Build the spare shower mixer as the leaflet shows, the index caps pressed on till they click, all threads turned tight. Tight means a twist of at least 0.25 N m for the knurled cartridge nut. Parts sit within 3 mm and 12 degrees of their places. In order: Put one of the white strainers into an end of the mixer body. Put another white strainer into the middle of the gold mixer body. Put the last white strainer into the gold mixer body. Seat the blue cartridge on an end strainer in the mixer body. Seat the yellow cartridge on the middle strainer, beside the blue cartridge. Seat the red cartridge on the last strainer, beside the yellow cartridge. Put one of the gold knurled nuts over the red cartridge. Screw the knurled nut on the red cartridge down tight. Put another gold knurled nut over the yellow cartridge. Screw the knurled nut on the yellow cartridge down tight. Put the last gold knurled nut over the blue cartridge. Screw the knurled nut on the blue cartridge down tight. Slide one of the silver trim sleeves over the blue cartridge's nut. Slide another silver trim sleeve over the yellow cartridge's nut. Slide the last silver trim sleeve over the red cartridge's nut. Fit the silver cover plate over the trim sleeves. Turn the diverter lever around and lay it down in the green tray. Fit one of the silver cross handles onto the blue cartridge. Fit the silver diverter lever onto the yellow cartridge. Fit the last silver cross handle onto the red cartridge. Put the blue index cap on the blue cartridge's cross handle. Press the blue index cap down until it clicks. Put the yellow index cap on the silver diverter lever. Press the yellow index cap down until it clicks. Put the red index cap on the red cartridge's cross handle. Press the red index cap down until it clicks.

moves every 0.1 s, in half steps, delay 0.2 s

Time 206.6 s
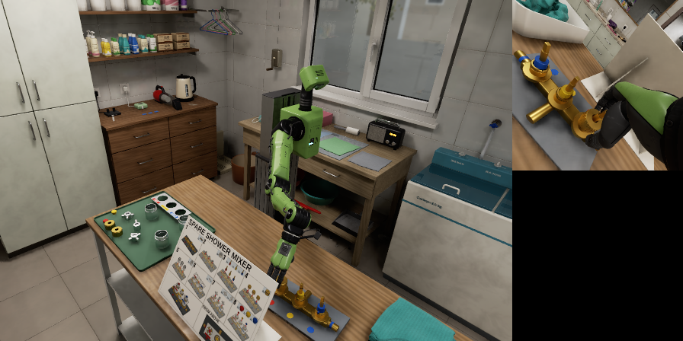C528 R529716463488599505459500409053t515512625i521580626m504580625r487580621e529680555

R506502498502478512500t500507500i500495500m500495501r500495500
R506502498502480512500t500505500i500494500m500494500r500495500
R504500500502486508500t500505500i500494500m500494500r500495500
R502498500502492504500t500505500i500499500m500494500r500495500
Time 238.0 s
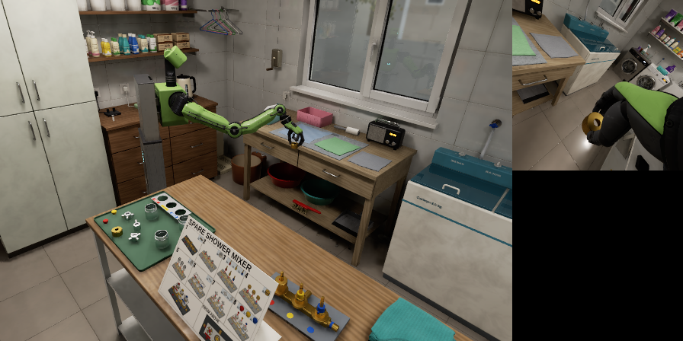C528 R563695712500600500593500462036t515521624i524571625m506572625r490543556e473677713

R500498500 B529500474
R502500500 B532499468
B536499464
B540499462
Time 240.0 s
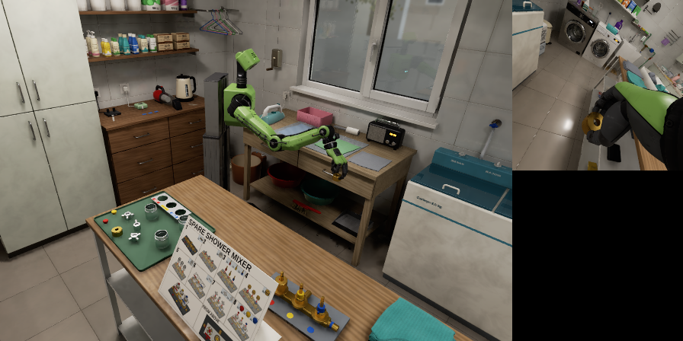C528 R608695614500600500552500415036t516522624i524572625m506572625r490543556e534677670

B576495442
B576495442
B576495442
B576495442
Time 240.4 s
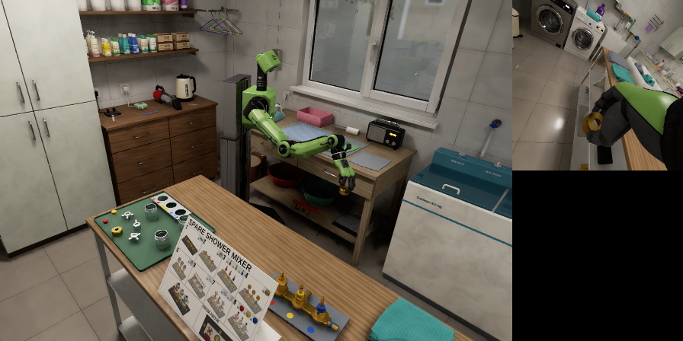C528 R609695582500600500536500407036t516522624i524572625m506572625r490543556e547677650

B575495442
B574495444
Rt500516496i498492498 B573496445
B573496446
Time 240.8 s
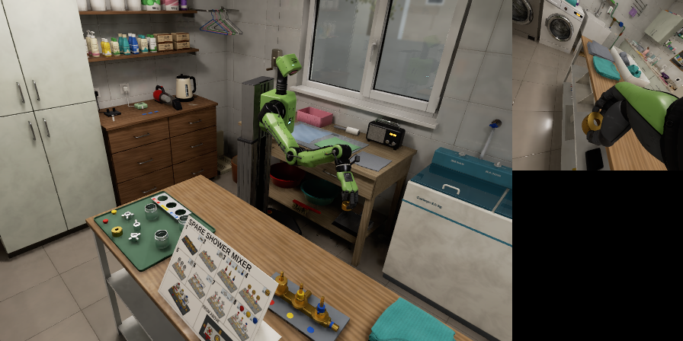C528 R604695550500600500518500402036t516522624i524572625m506572625r490543556e556677628

B572496446
B570496447
B568496449
B566496451
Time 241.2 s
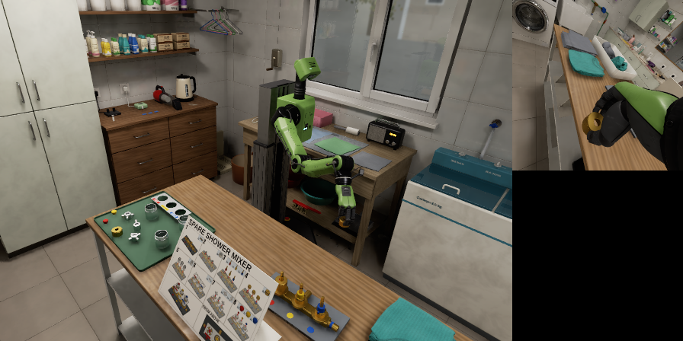C528 R595695521500600500501500400036t515521624i523571625m506572625r490543556e560677606

B564497453
B561497456
B559497456
B556498459
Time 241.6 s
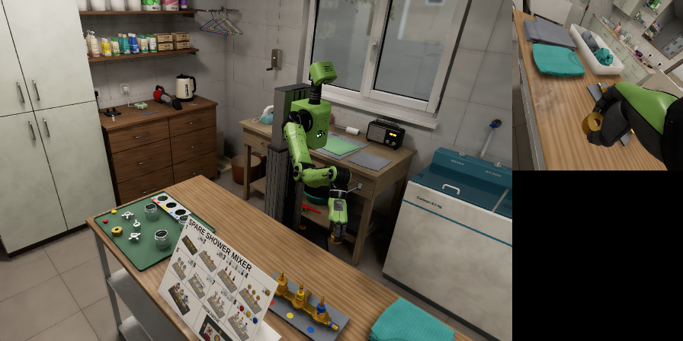C528 R581695496500600500485500401036t515521624i523571625m506572625r490543556e561677586

B553498463
B551498463
B548499465
B544499469
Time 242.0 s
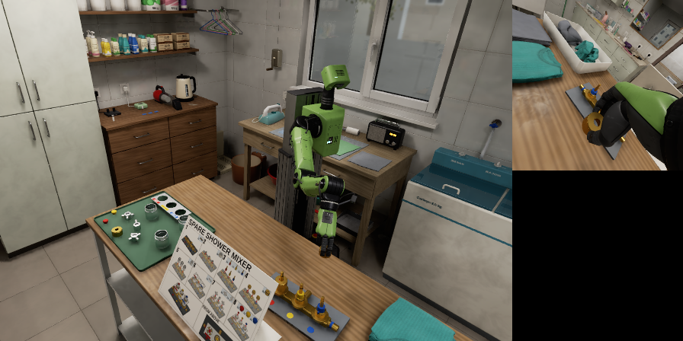C528 R567695477500600500472500404036t515521624i523571625m506572625r490543556e559677569

B540499470
R500498502 B537499472
B533500477
R502498502 B529500480
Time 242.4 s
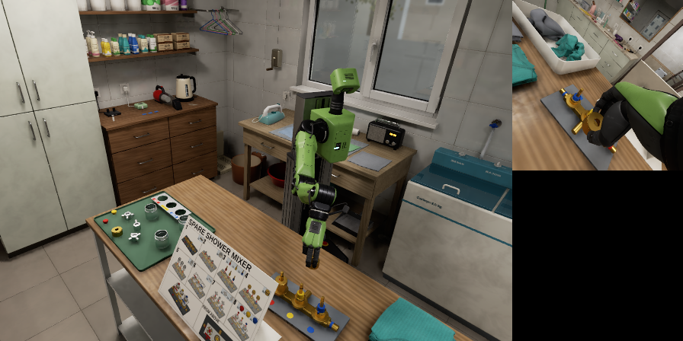C528 R554695464500600500462500407036t515521624i523571625m506572625r490543556e556677555

B526500481
B522500483
R500498502 B517500486
B513500489
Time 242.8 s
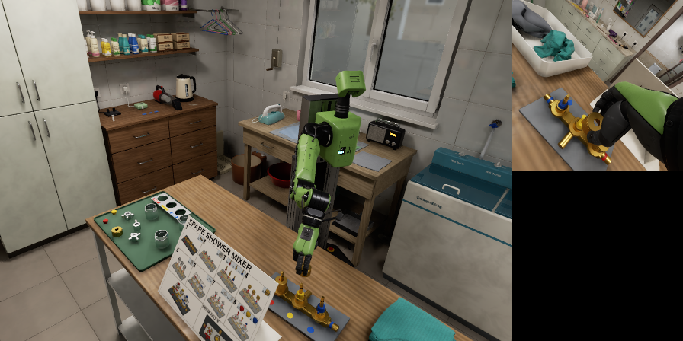C528 R547695456500600500456500410036t515521624i523571625m506572625r490543556e554677546

B510500491
B506500494
hold
hold
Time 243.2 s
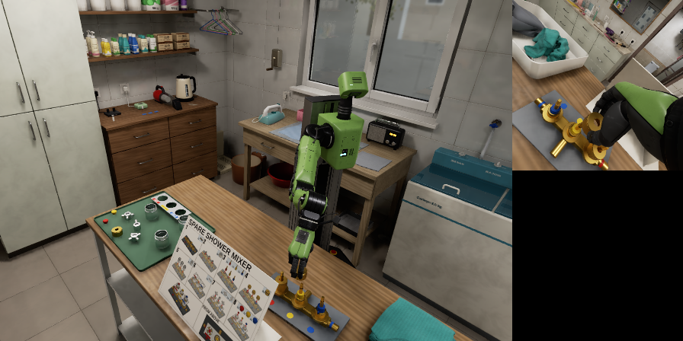C528 R543695452500600500454500411036t515521624i523571625m506572625r490543556e552677542

hold
hold
hold
hold
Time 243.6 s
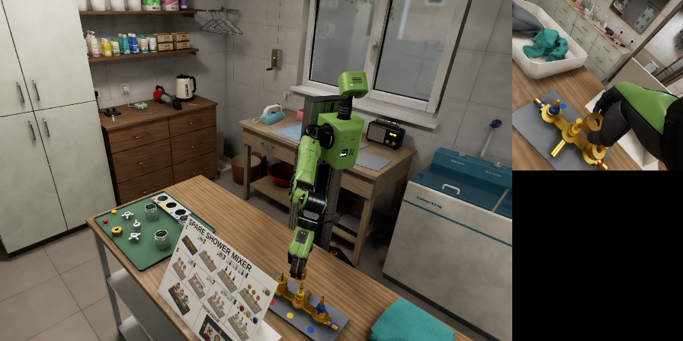C528 R543695452500600500454500411036t515521624i523571625m506572625r490543556e552677541

hold
hold
hold
R510510490500496500500
R520522480500492500500
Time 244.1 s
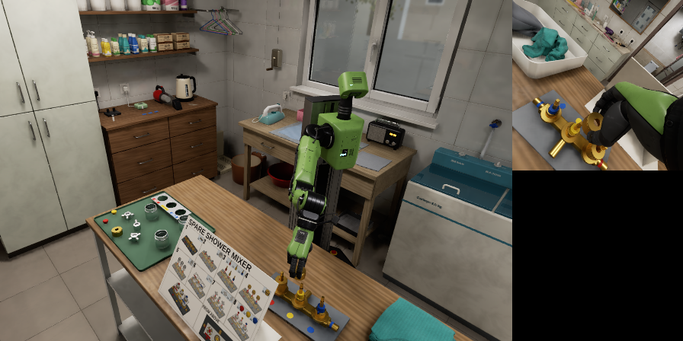C528 R543695453500600500454500411036t515521624i523571625m506572625r490543556e552677542

R518536482500492500500
R510540492
R504534498500500500500
R500518500
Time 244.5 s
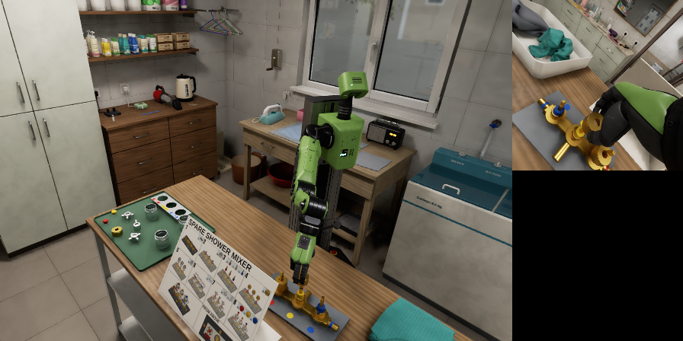C528 R545699449500600500457500409036t515521624i523571625m506572625r490543556e554677541

R500508500
R500504500
hold
hold
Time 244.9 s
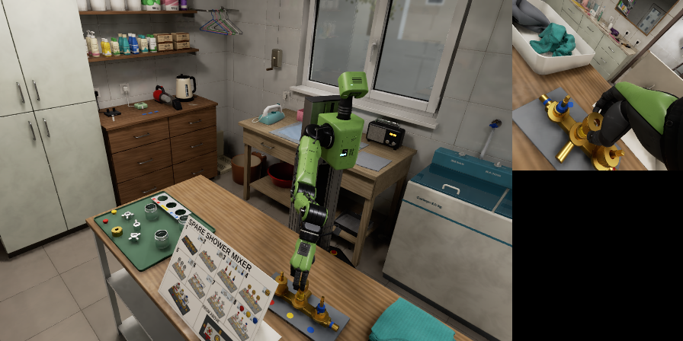C528 R546705449500600500457500410036t515521624i523571625m506572625r490543556e554679542

Rt500517496m501491497
hold
hold
hold
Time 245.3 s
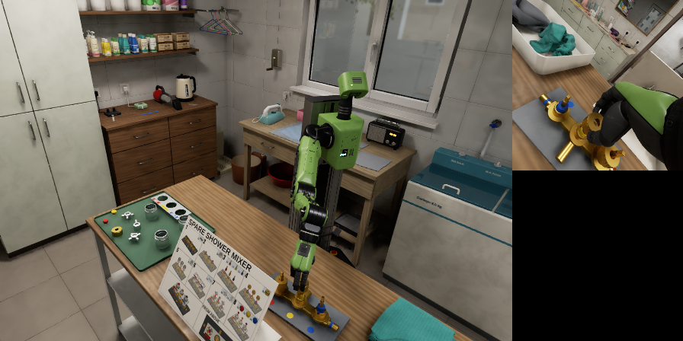C528 R546705449500600500457500410035t515521624i523571625m506572625r490543556e554679542

R500500502500502500500
R500504502
R500508500
R500510500
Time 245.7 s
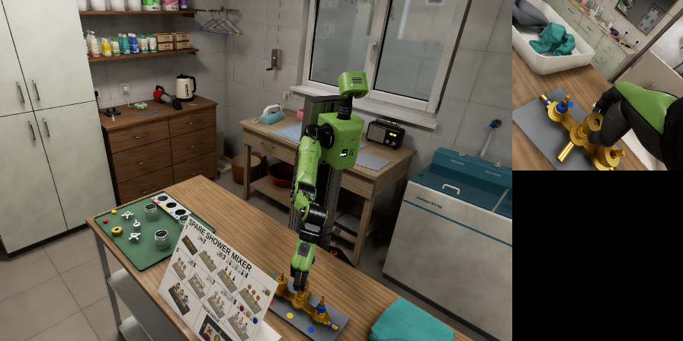C528 R546705449500600500457500410035t514521624i523571625m507572625r490543556e554679542

R500510500
R500510500
R500510500
R502510502
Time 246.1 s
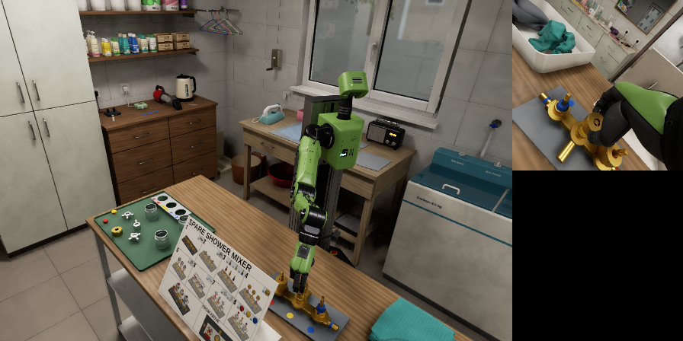C528 R545707449500600500457500410035t514521624i523571625m507572625r490543556e554680542

R502510502
R500510500
R500510500t502517496m499491497
R500510500
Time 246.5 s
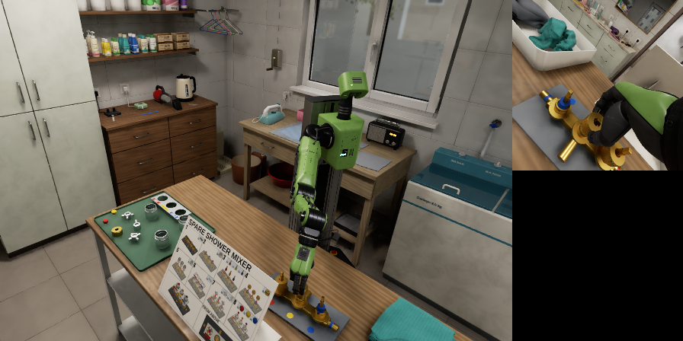C528 R545710449500600500457500410035t514521624i523571625m507572625r490543556e554681543

R500510500
R500510500
R502510500
R500510500
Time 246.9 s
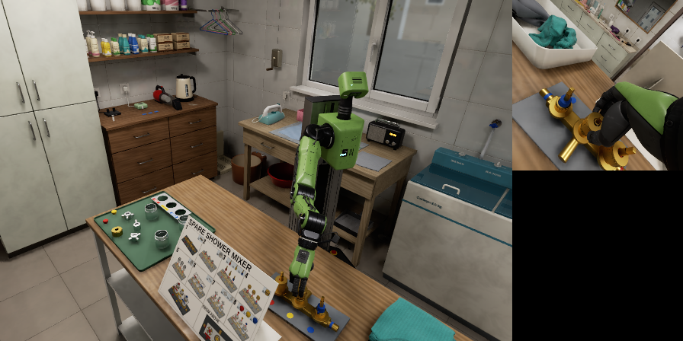C528 R545712449500600500457500410035t515521624i523571625m506572625r490543556e554682543

R500510502
R500510502
R500510500
hold
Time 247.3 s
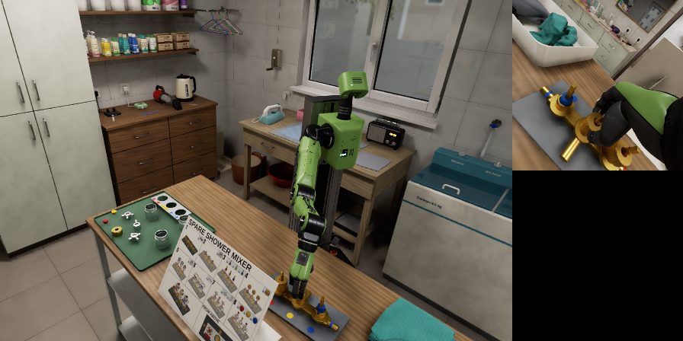C528 R545715449500600500457500410035t515521624i523571625m506572625r490543556e554683544

hold
R500500500
hold
hold
hold
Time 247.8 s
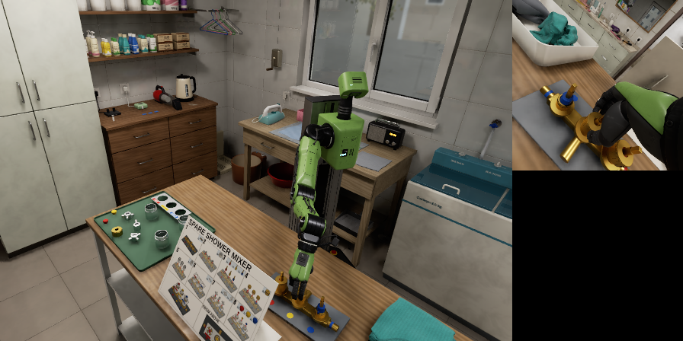C528 R545715449500600500457500410035t515522624i523572625m506572625r490543556e554683544

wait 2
Rt501516497m500492498
Rt501512498i500496500
Rt500500502i499505502m500501500r500495508
Rt500483502i500519502m499515501r499498537
Rt500472500i500528500m499522501r498533564
Rt500471498i498527497m498527500r498563556
Rt500481497m499520499r499562530
Rt500490498i498506498m499513499
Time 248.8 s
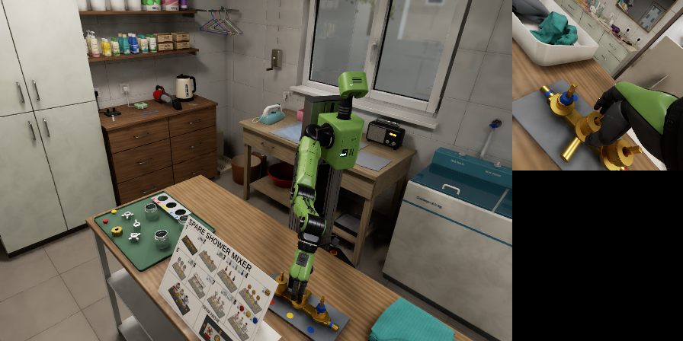C528 R545715449500600500457500410064t515508626i523589628m505585627r489539593e554683544

Rr500513498
Ri500504499r499508498
R502500500t500502501i500501500m500498500r499503499
R526504506500496500500i500499500
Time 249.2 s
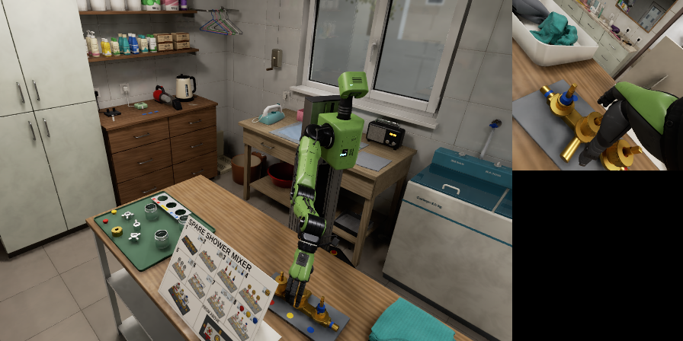C528 R545715449500600500457500410096t515488623i521603625m504606626r488601623e554683544

R556508513500490500500t500504501r500497500
R568508519500488500500i500499501r500497500
R558504523500490500500t500508502i500498501m500498500r500496500
R520500520500498500500t500503500i500499499m500496499r500497500
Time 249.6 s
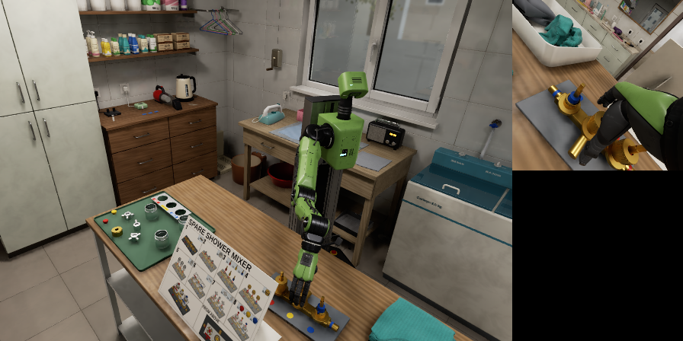C528 R551716451500600500460500408096t515490624i521601626m504604626r487604622e556686545

R478500514500510500500t500504500i500496500m500496500r500499500
R456500513500516500500m500496500
R448498519500518500500t499502500i500496500m500495500r498496501
R450498525502520500500t500502500m499500500r499496501
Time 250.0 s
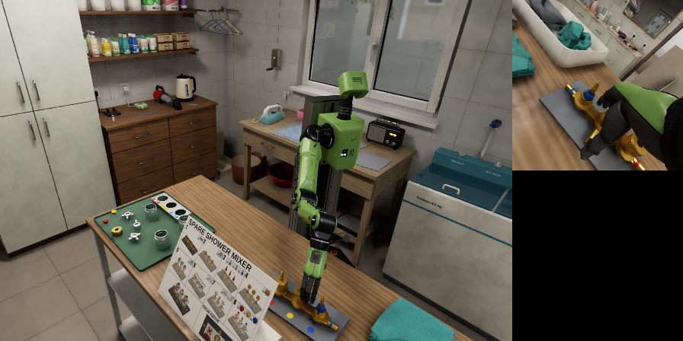C528 R556717454500600499462499408089t516496625i521598626m504601625r490606620e557691547

R452498529502520500500i500499500m498497500r500498501
R468498504500508500500t500506501i498492502m499496501r500497501
R486498468500494500500t500509502i497488503m500496501
R519498450500482500500t500512502i499489502m500496501
